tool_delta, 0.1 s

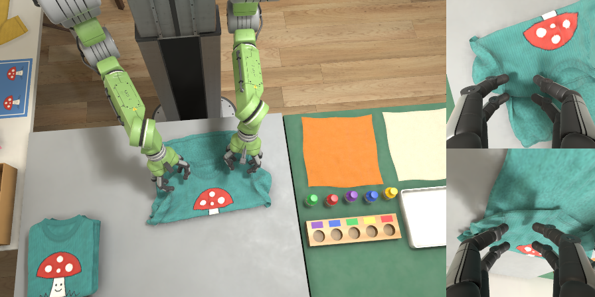R -153 1120 270, 24 93 -28, 76 0 65, 39, tips 18 -27 147, 18 28 146, -18 28 147, -18 -28 147. L 64 1121 319, -7 94 -34, -98 0 20, 39, tips 18 28 147, 18 -28 147, -18 -28 146, -18 27 146. Base. Camera 1179, 0 95 32, 100 0 0

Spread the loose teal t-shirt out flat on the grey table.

R501501502500500500501t500500500i500500500m500501500r500500500 L499500502500500500501t500500500i500500500m500500500r500500500 B500500500
